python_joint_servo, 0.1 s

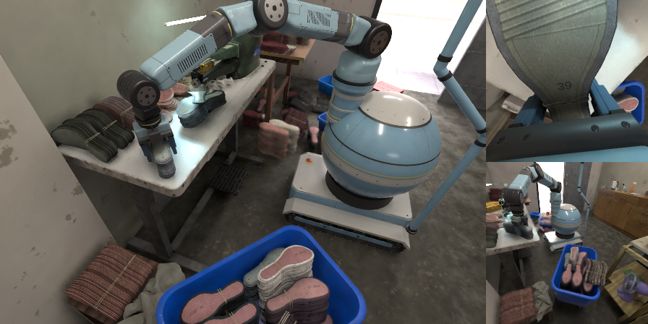R joints -44 70 27 43 -28 75 -70, 705 704 798, -1 -8 -100, -72 -69 6, 68. Camera 257 1204 1336, 24 -69 -68, -94 -34 1
arm.servo_j([-0.764, 1.225, 0.469, 0.757, -0.493, 1.309, -1.226])
arm.gripper.move(0.068)

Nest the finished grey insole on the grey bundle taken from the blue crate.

arm.servo_j([-0.772, 1.195, 0.473, 0.719, -0.482, 1.373, -1.238])
